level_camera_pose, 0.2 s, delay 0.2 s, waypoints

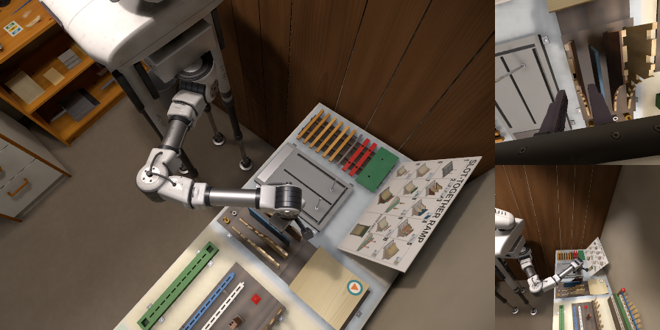R 36 964 225, 1 100 0, -66 1 -75, 30. Base. Camera 1106, -8 91 40, 100 9 0
R509741306501600500434501425030 B500500500

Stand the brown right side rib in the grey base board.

R509748306501600500434501425030
